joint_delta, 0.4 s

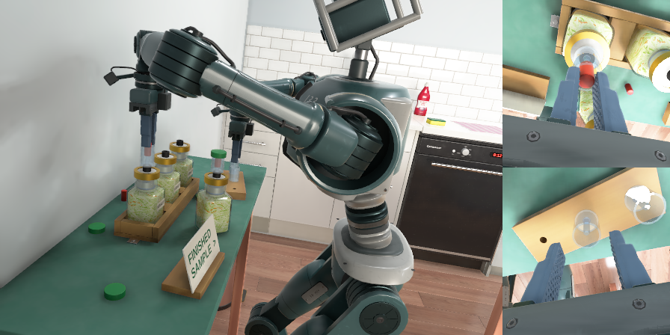R joints 104 81 -105 133 -89 87 -128, 318 -309 107, 0 0 -100, 0 -100 0, 46. L joints 113 21 -100 87 -68 90 -117, 472 63 227, -1 0 -100, -1 -100 0, 15. Torso joints 363. Base. Camera 145 936 485, 9 -95 -31, -98 -13 11

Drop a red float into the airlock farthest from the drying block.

L500500500500500500500515 B500500500
